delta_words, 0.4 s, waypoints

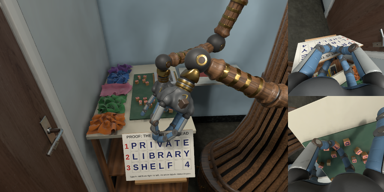R 64 647 839, -1 100 0, -48 0 88, 19, tips 0 -19 178, 141 0 162, 0 19 179, -139 0 163. L 11 457 432, -50 76 -41, -61 -65 -46, 4, tips 0 12 175, 11 0 175, 0 -12 176, -11 -1 176. Base. Camera 1484, -5 55 83, 100 8 0

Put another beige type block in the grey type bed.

R up 34 away 38 tipaway 1 ccw 6 tipleft 1 close 15t500503499i496500503m500497499r501500501 L up 1 tipaway 0 close 4t494478484i466482470m517538465r533515472 B500500500
